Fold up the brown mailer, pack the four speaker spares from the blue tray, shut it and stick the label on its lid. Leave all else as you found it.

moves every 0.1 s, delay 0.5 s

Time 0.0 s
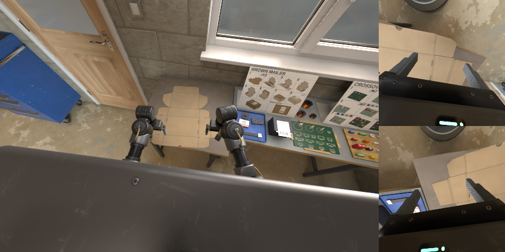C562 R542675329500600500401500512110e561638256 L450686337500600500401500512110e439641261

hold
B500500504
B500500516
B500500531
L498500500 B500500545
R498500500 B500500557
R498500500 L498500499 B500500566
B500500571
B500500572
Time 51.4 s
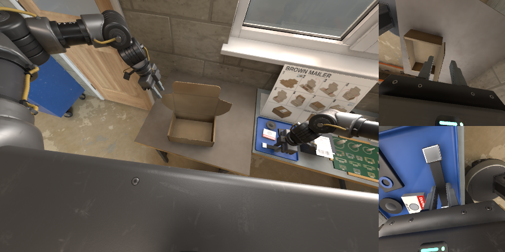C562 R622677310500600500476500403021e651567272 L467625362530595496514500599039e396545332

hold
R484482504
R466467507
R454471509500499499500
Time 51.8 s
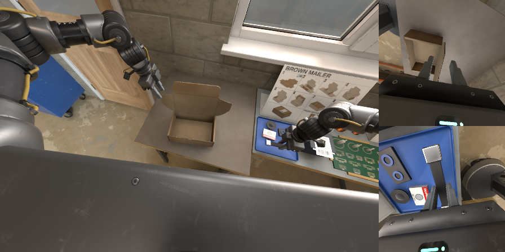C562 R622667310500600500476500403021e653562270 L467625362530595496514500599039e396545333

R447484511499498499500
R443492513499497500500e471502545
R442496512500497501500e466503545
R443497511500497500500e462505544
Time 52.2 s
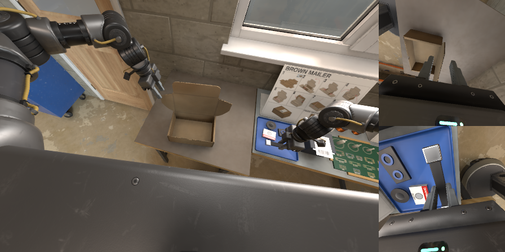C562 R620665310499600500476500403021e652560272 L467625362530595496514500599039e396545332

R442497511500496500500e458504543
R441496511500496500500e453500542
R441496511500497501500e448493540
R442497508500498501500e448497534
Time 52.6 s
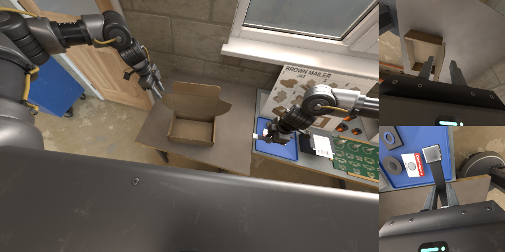C562 R598656315500600500478500402021e644559287 L467625362530595496514500599039e396545333

R442498505e446501529
R441499501500499500500e440495528
R440499499e438493524
R440501500e440501517
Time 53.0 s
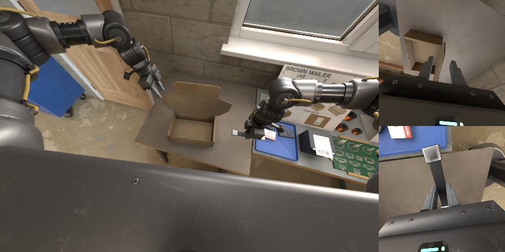C562 R572655320500600500484500401021e625560306 L467625362530595496514500599039e396545333

R441502503e443507511
R442503505e443507507
R444506507e446508503
R454516507e454513499
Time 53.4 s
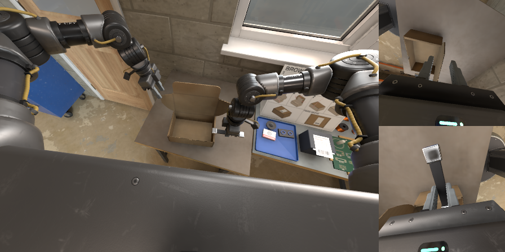C562 R546654322500600500486500401021e601558320 L467625362530595496514500599039e396545332

R465528505
R481542503
R494551501
R502542500
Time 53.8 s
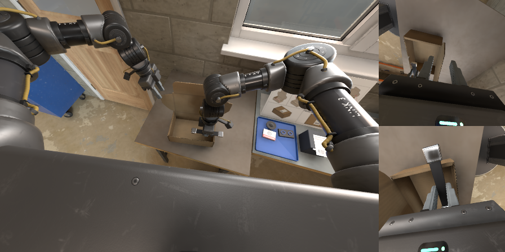C562 R520655323500600500486500401021e575560325 L467626362530595496514500599039e396545332

R503525500501500500510
R502510500501500500508
hold
hold
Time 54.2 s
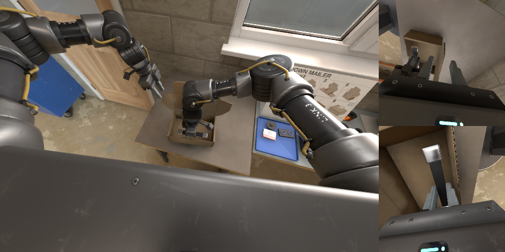C562 R505666325500600499486499401021e558569324 L467625362531595496514500599039e396545333

hold
hold
hold
R500500500
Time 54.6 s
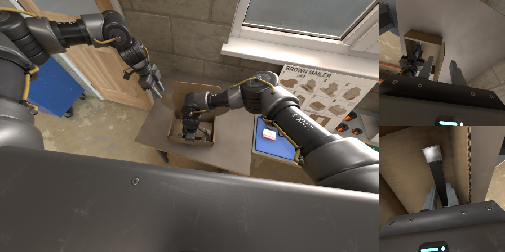C562 R504679325500600500486500401023e556577321 L467625362530595496514500599039e396545332

hold
hold
hold
R500475500
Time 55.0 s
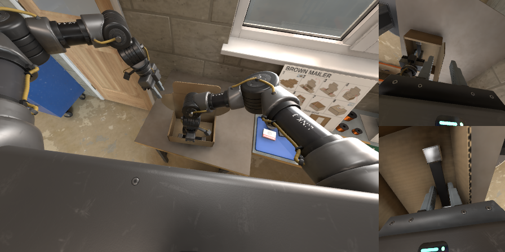C562 R505679325500600500486500401029e556577321 L467625362530595496514500599039e396545332

R502451499
R509447499
R518456497
R533471495e532470506
R548485493e544476503
R557493492e552484499
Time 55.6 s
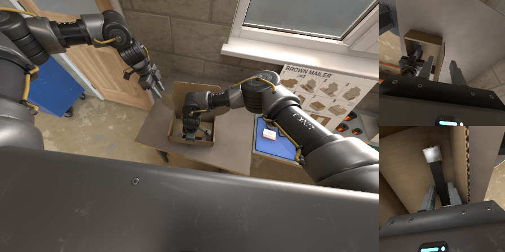C562 R504675325500600500486500401029e557575322 L467625362530595496514500599039e396545332

R558496492499500500539
R559497495500501502500
R558499498500501504500
R558500500500501506500
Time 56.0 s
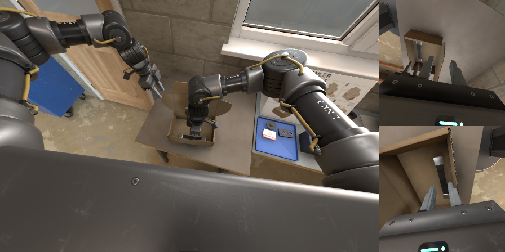C562 R513657324500600501486501401029e567562326 L467626362531595496514500599039e396545333

R559500502501501506500e569495467
R559501504501501505500e559493465
R558502506500501503500
R557504508
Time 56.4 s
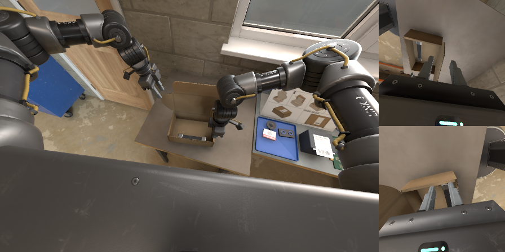C562 R537654321499600501485501401039e592557323 L467625362530595496514500599039e396545332

R556505510500500501500
R557505510
R556505509e525496472
R556504510501500501500e520496476
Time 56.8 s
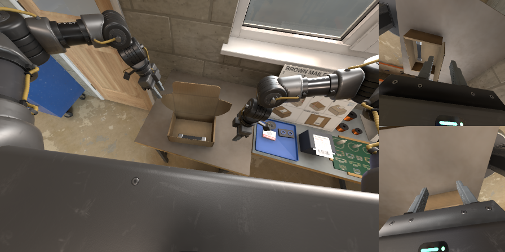C562 R563655323490600502484500401068e621555310 L467625362530595496514500599039e396545332

R558504510e517497479
R556505509e512497484
R557504510
R557507509500501501500 L500500500
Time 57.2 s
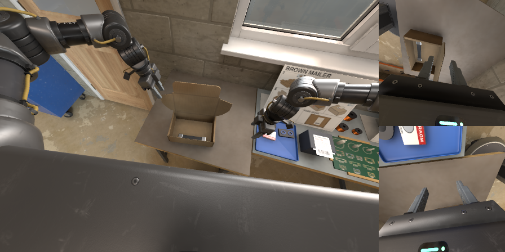C562 R588657327488599502484500401068e638554295 L467625362530595496514500599039e396545332

R555511506
R552519501
R545524498
R527517498
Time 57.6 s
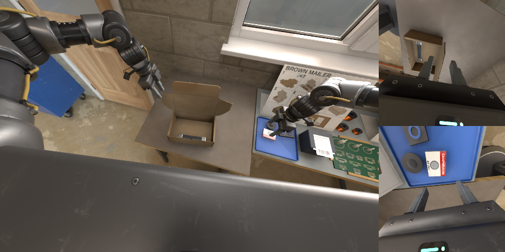C562 R613658331487599502484500401068e645552286 L467625362530595496514500599039e396545333

R508505499
hold
hold
hold
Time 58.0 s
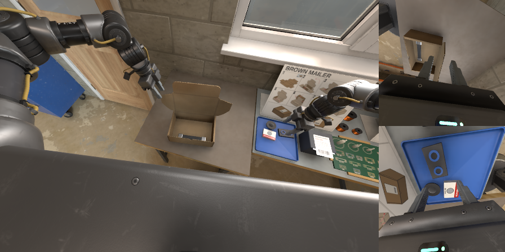C562 R637664334486599502483500401068e647556283 L467625362530595496514500599039e396545333

hold
R500514500
R500525500
R500524500
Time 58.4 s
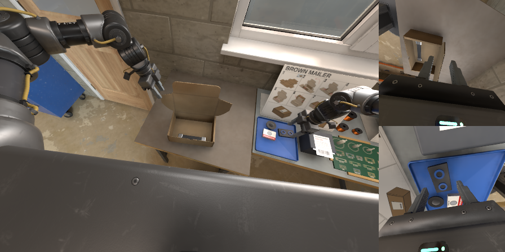C562 R644668333486599502483500401068e646559283 L467625362530595496514500599039e396545332

R500516501
R500509500
hold
hold
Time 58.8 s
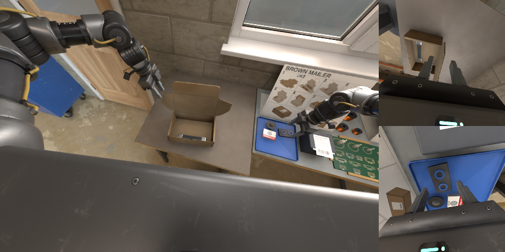C562 R644670333486599502483500401068e645561284 L467625362530595496514500599039e396545333

R500499499500501500460
R500499500500501500460
R500500500500500500460
R500500500500500500460
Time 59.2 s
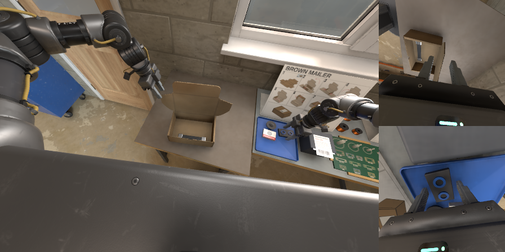C562 R644678333486599502483500401068e643566286 L467625362530595496514500599039e396545332

R500500500500500500490
R500500500500500500490
R500497500500500500490
R500479500
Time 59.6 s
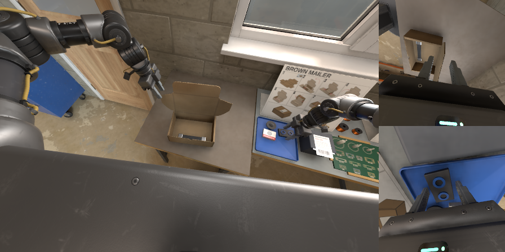C562 R644678333486599502482500402057e643566286 L467625362530595496514500599039e396545333

R500462500
R499470499
R499489498
R500499500
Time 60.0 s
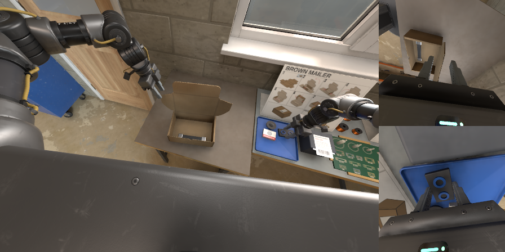C562 R644678333486599502482500402049e643566286 L467625362530595496514500599039e396545333

hold
hold
hold
R499499498
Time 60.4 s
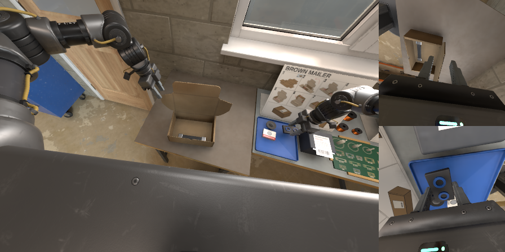C562 R644667333486599503482500402049e647559283 L467625362530595496514500599039e396545333

hold
R500499500
hold
hold
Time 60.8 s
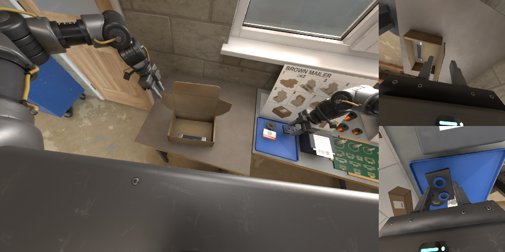C562 R644667333486599502482500402049e646559283 L467625362530595496514500599039e396545332

hold
R484482495
R467468492
R455471491e507482490
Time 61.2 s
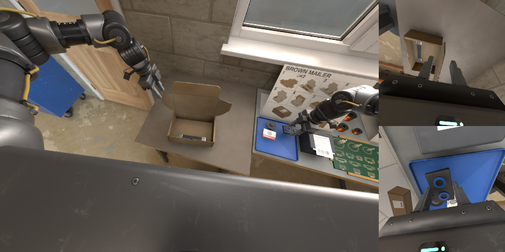C562 R644667333486599502482500402049e647559282 L467625362530595496514500599039e396545333

R448484492e500490500
R443493493e495496509
R442497495
R442498495
R442497494
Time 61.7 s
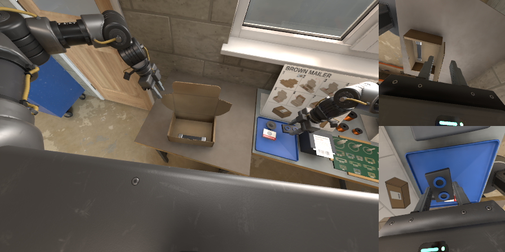C562 R637660331487599503482500402049e649554279 L467625362530595496514500599039e396545332

R441497493e481503526
R441498493e477504529
R442497494e474505530
R443497495e469505532
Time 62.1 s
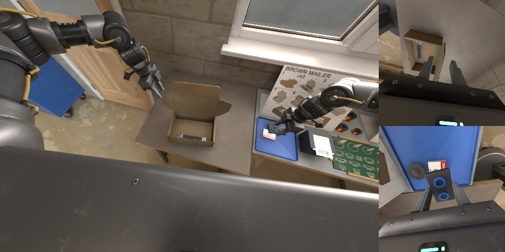C562 R613656328487599503482500402049e648552282 L467626362530595496514500599039e396545332

R443498495e465504533
R445498495500502500500
R452498498501512500500
R458499501500524500500
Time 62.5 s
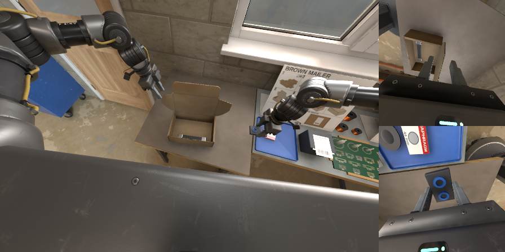C562 R588655325487599503482500402049e640554293 L467626362530595496514500599039e396545333

R463500503500531501500
R466499505500534501500
R467499504500534500500e462504518
R466500505500534500500e457502518
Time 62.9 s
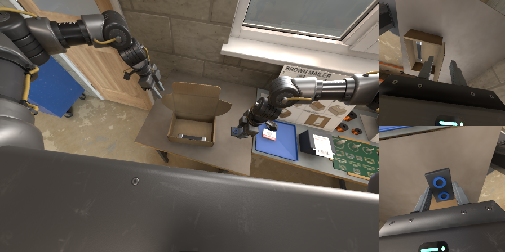C562 R563654323487599503481500402049e624557307 L467625362530595496514500599039e396545332

R464501509501531500500
R461501513500526500500
R455502518500520500500
R451504523500514500500
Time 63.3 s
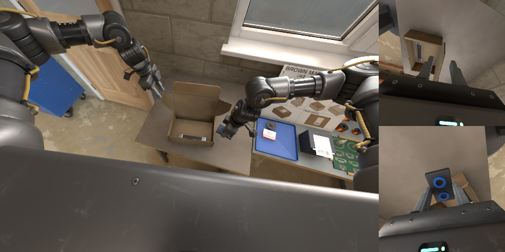C562 R546654324489599508441500419049e610561316 L467626362530595496514500599039e396545332

R455507523501513500500
R462512521501516500500
R477520517501523501500e467516497
R491529513501529501500e477522494
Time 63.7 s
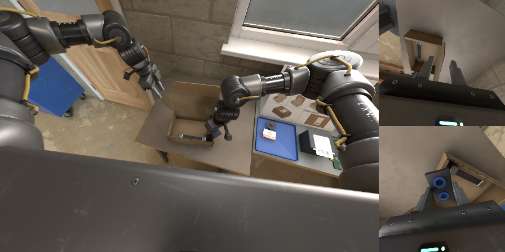C562 R530654328494599512412500453049e590562323 L467625362530595496514500599039e396545333

R499538509501526501500e483528492
R501543506501518500500e489535488
R501533503501509500500e495532488
R501521500500503500510
